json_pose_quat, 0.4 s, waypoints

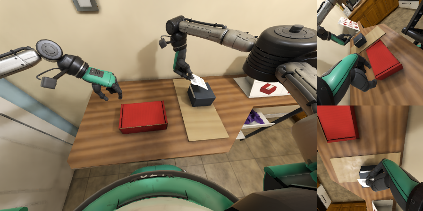R 502 -201 993, -62 -63 -47, 32 34 -88, 0, tips 15 39 124, 17 49 125, 6 45 63, -10 43 56, -22 42 51. L 421 155 980, 0 -1 -100, -4 100 -1, 25, tips 15 -19 124, 15 -75 126, 6 -44 74, -10 -40 66, -22 -39 60. Base. Head -6 49. Camera 113 -8 1327, 58 -6 -81, -10 -100 1
{"right": {"position": [0.502, -0.201, 0.993], "rotation": [0.198, -0.323, -0.793, 0.477], "gripper": 0.000, "thumb": [0.015, 0.039, 0.124], "index": [0.017, 0.049, 0.125], "middle": [0.006, 0.045, 0.063], "ring": [-0.010, 0.043, 0.056], "little": [-0.022, 0.042, 0.051]}, "left": {"position": [0.421, 0.155, 0.980], "rotation": [0.002, 0.018, -1.000, 0.003], "gripper": 0.025, "thumb": [0.015, -0.019, 0.124], "index": [0.015, -0.075, 0.126], "middle": [0.006, -0.044, 0.074], "ring": [-0.010, -0.040, 0.066], "little": [-0.022, -0.039, 0.060]}, "base": [0.000, 0.000, 0.000], "head": [-0.098, 0.861]}

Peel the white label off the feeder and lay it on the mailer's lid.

{"right": {"position": [0.474, -0.154, 1.002], "rotation": [0.147, -0.191, -0.832, 0.499], "thumb": [0.016, 0.051, 0.119], "index": [0.019, 0.037, 0.119], "ring": [-0.011, 0.043, 0.055], "little": [-0.021, 0.041, 0.051]}, "left": {"index": [0.015, -0.075, 0.125], "middle": [0.005, -0.044, 0.074], "little": [-0.021, -0.039, 0.060]}}
